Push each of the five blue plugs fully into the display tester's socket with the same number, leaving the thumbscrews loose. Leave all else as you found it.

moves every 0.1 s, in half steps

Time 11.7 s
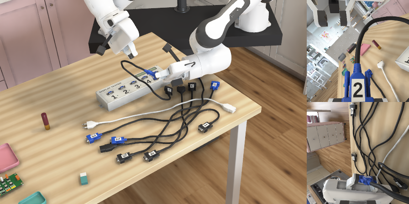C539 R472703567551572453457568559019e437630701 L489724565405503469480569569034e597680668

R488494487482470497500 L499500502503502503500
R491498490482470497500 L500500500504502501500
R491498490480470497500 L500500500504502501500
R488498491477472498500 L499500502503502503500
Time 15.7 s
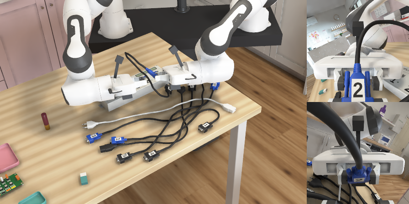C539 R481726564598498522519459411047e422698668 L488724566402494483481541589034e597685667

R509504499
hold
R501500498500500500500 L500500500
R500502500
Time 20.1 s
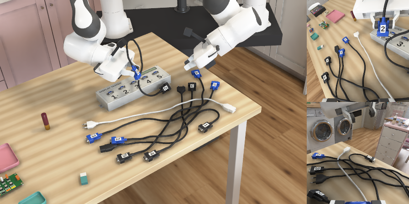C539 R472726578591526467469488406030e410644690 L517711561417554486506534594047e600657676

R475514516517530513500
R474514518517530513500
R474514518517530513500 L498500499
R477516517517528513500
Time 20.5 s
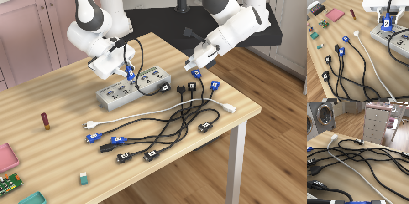C539 R465729583575541448445496417030e414637696 L517711561418556486507535594047e600657676

R477518517517528513500
R477520517517530513500
R474520518517530513500
R475524516517530513500
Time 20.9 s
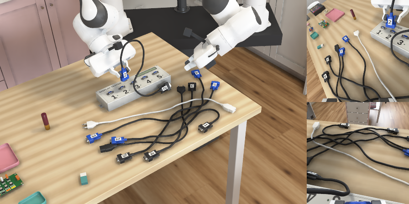C539 R459734587557554439427500432030e418633699 L517711561418555486507535594047e600657676

R477526515515528512500
R485528511514522509500
R491526507508514507500
R497516503505506504500
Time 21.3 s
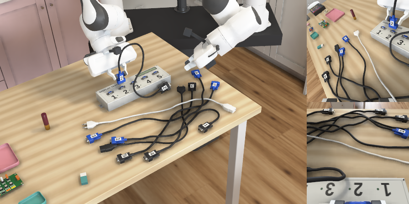C539 R455740590544563436418500443030e421633697 L517711561418555486507535594047e600657676

R500506500502502501500
hold
hold
hold
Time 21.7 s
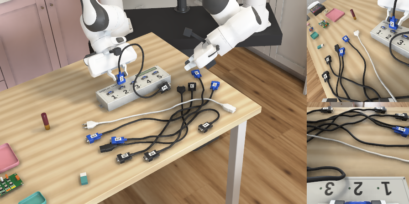C539 R455740589544563436417500444030e421634697 L517711561418555486507535594047e600657676

hold
hold
R500510500502502501500
R497520501503502503500
R500518500
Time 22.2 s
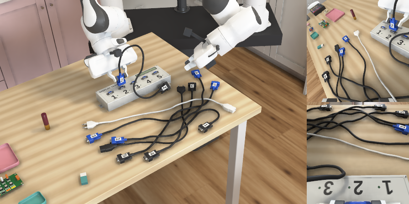C539 R455742590543564436417500444030e422635696 L517711561418555486507535594047e600657676

R498510499
R499512502503500499500
R499516504
R498524506504502501500
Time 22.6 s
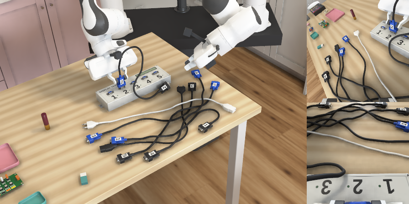C539 R455744589543564436417500444030e421636695 L517711561418555486507535594047e600657676

R496532509506502502500
R496532509
R498522506
R502506501502500501500
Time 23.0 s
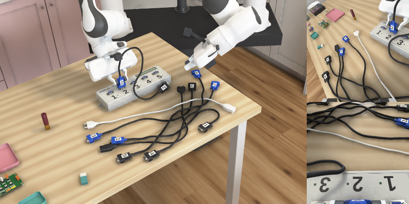C539 R455746590542565437417500445030e422636694 L517711561418555486507535594047e600657676

R501492496498500499500e494500500
R502490494
hold
hold
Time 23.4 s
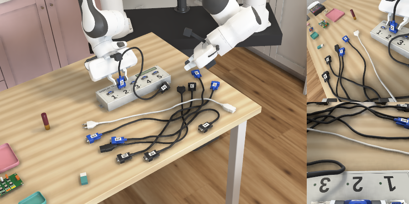C539 R455746590542565437416500445030e421637694 L517711561418555486507535594047e600657676

hold
hold
L482502514507500503500
L462506533516500504500
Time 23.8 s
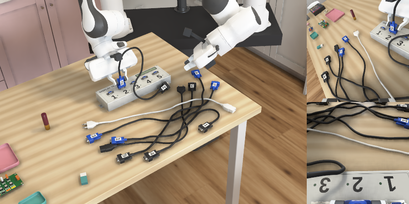C539 R455746590542565437416500445030e421637694 L517711561418555486507534594047e600657676

R501490496 L440512552524500505500
L432514562530500505500
L427516569535498505500
L428512573535496503489
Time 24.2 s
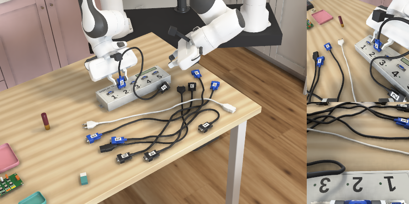C539 R455746590542565437416500445030e421637694 L501714575416554498505511599047e596655678

L430508578533496502500e474482518
L434504580533494502500e475478521
L435502580533490502500
L435502580532488501500
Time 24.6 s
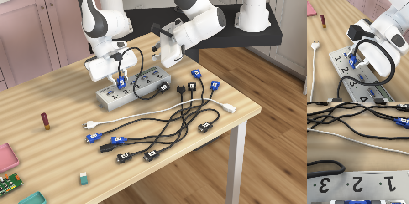C539 R455746590542565437416500445030e421637694 L486716593414551507498484599036e591651682

R501490496 L432506577527490502500
L435512565523490502500
L448520540515494501500
L463520518506498500500
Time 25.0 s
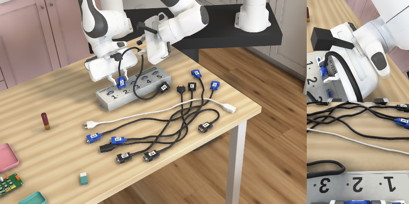C539 R455746590542565437416500445030e421637694 L473717606413549509492467594036e586650685

L483514504
hold
hold
R501490496 L500500500500500500464
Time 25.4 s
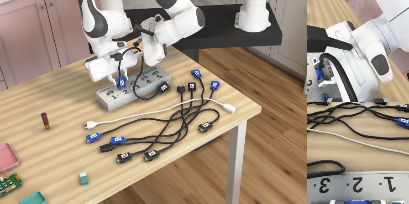C539 R455746590542565437417500445030e421637694 L470720607413548510491466594036e584651684

hold
hold
hold
hold
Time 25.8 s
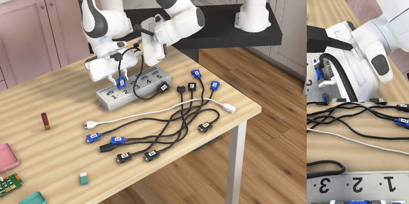C539 R455746590542565437417500445030e421637694 L470720607413548510491466594026e584651684

hold
hold
hold
hold
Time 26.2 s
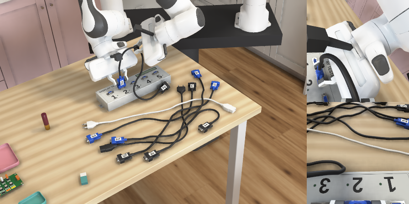C539 R455746590542565437417500445030e421637694 L470720607413548510491466593007e584651684

L508500490500498496500
L515504478499494491500
L518508468500492489500
L520512463500490487500
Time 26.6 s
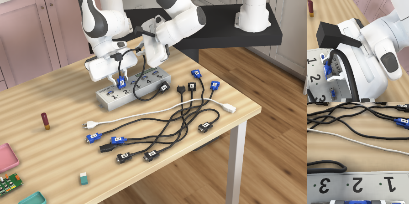C539 R455746590542565437417500445030e421637694 L472721603416553507486466593006e583652684

L526518454499488485500
L527522452499486480500
L526530448500482477500
L525538445499480474500
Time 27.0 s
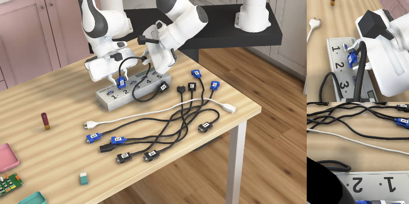C539 R455746590542565437416500445030e421637694 L478725592424565498471469591006e580655684

L524552447500480472500
L520558452500480472500
L516562459499480474500
L511560466498482476500
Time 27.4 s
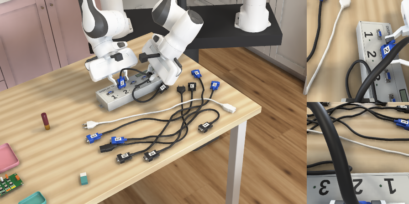C539 R455746589542565437417500445030e421637693 L483736582438578489454475585006e573665683

L508558473498484478500
L505556481498486482500
L503550486499488485500
L502542488500490487500
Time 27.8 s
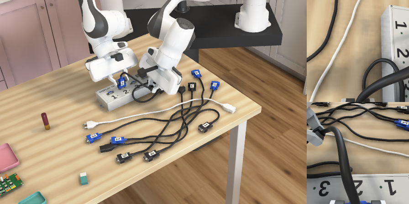C539 R456746589542565436417500445030e421637693 L484748576454587482441485579006e567675682

L502534490499492491500
L504528495498494493500
L505520498
hold
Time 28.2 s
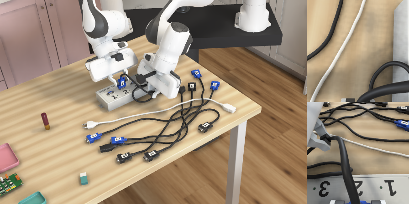C539 R456746589542565436417500445030e421637693 L484753575459589479437489577006e565680683

L505508498503500499500
hold
hold
L504506500500498500515
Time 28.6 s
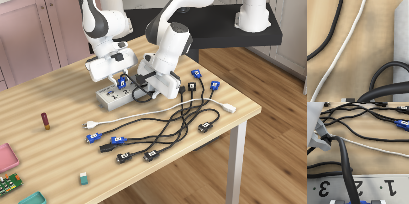C539 R456746589542565436417500445030e421637693 L484753575459589480437489577006e565681682

hold
hold
hold
R496492505500500500500
